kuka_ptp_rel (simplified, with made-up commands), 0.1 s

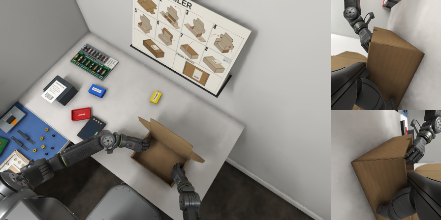R joints 16 39 -52 94 53 -27 -74, 463 -111 30, 62 1 -79, -4 100 -2, 9, tips 13 29 105, 18 50 105, 3 50 105, -11 50 102, -23 52 91. L joints -2 25 -22 92 72 -37 -103, 453 116 30, 59 -13 -80, -6 98 -20, 21, tips 13 -24 104, 18 -57 105, 3 -57 105, -10 -58 102, -23 -59 92. Torso joints 835. Base. Camera 325 -120 1112, 29 23 -93, 61 -79 0

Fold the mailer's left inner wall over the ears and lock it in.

R: PTP_REL {A1 -0.07, A2 0.02, A3 0.03, A4 0.07, A5 -0.09, A6 0.01, A7 0.05}
R: GRIP(0.0)
L: PTP_REL {A1 0.03, A2 -0.41, A3 -0.08, A4 1.57, A5 -5.80, A6 -1.67, A7 3.87}
L: GRIP(12.2)
L: SET_thumb({thumb_x 0.0, thumb_y 2.5, thumb_z 0.4})
L: SET_index({index_x 0.0, index_y -0.9, index_z 0.9})
